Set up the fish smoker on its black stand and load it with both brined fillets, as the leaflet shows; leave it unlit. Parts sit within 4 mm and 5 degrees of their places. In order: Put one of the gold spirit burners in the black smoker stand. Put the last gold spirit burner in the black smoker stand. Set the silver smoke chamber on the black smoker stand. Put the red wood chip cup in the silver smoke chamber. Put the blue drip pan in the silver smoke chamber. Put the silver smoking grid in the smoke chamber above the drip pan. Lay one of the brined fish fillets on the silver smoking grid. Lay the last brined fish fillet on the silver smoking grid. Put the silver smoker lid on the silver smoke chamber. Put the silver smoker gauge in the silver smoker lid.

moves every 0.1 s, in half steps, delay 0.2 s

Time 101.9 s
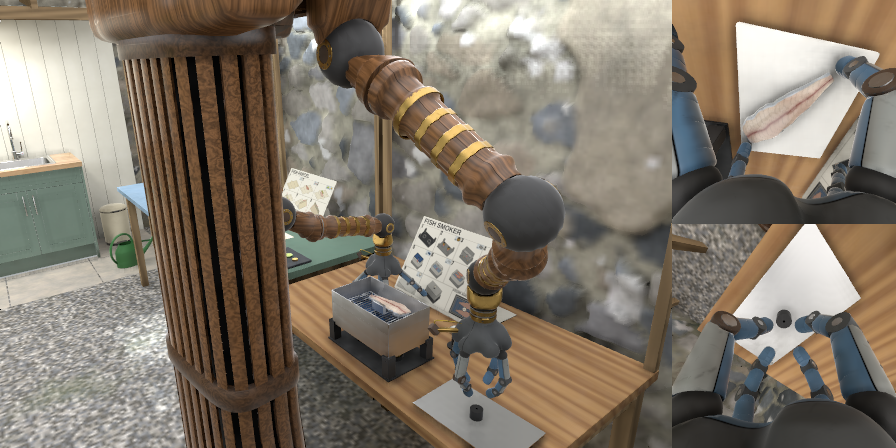C519 R581687497500600500580500559049t500465679i535500679m500534679r466500679e565554416 L538707646500600500500500600179t500599678i646500657m500401679r354500657e455606591

Lt500491500m500508500
Lt500488500m500512500
Lt500490500m500512500
Lm500512500
Lt500504501i499500501m500504501
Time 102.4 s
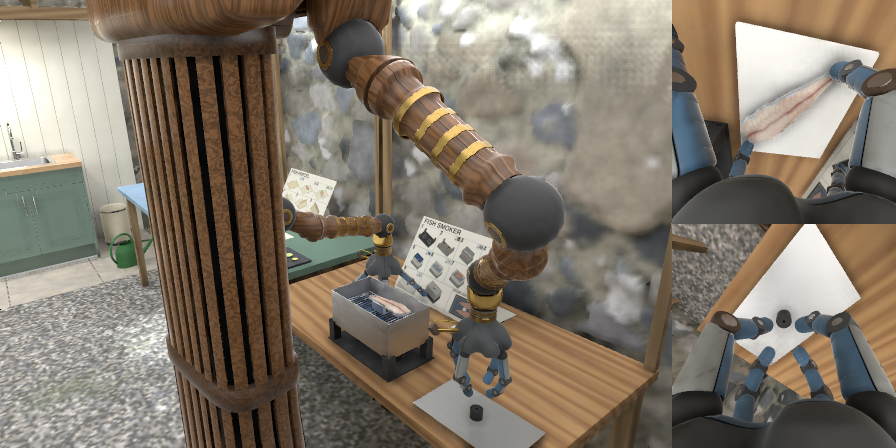C519 R581687497500600500580500559049t500465679i535500679m500534679r466500679e565554416 L538707646500600500500500600160t500589678i646500657m500410679r354500657e455606591

Lt500498502i496500503m500512502r505500505
Lt500490502i493500506m500519501r507500506
Lt500486502i493500506m500520501r508500506
Lt500482500i492500506m500523499r508500506
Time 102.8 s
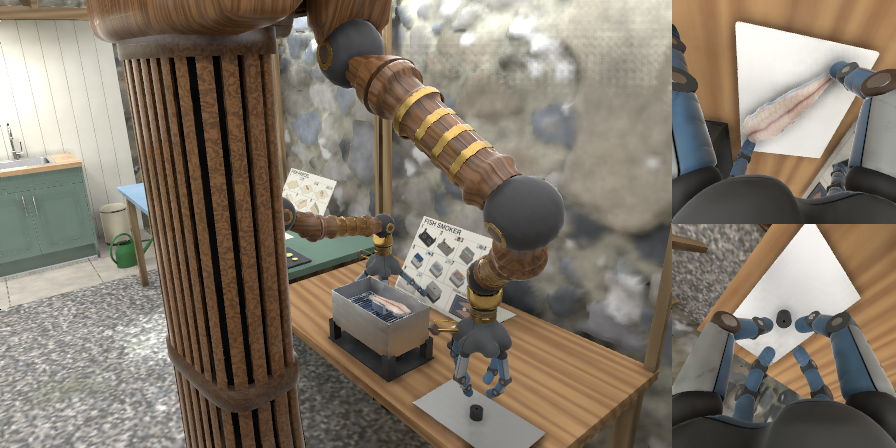C519 R581687497500600500580500559049t500465679i535500679m500534679r466500679e565554416 L538707646500600500500500600157t500591680i643500660m500414680r357500661e455606591

Lt500482500i492500506m500523499r508500506
Li492500506m500523499r508500505
Li492500505m500523499r508500505
L498496500i492500505r508500505
